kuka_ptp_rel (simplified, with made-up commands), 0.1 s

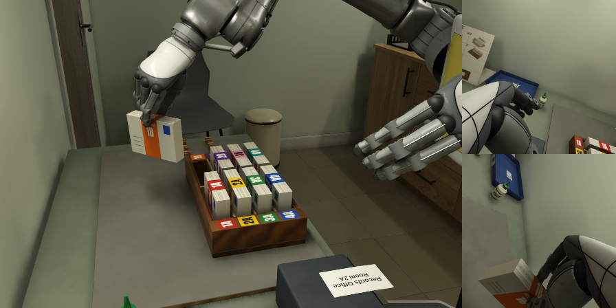R joints 115 35 -106 92 79 -39 28, 742 52 217, 32 -24 -92, 54 84 -3, 10, tips 16 32 134, 17 69 135, 7 49 68, -11 47 60. L joints 56 146 -52 144 -79 23 -83, 392 324 290, 45 -59 -67, -73 -68 10, 104, tips 9 10 133, 25 -112 135, 6 -113 135, -11 -113 131. Torso joints 606. Base. Camera 598 803 484, 0 -91 -42, -100 0 0

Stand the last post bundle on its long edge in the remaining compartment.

R: PTP_REL {A1 1.26, A2 0.35, A3 -1.03, A4 2.06, A5 -1.89, A6 -2.24, A7 6.10}
R: GRIP(0.0)
L: PTP_REL {A1 -0.17, A2 -0.02, A3 0.10, A4 0.04, A5 -0.23, A6 -0.10, A7 0.26}
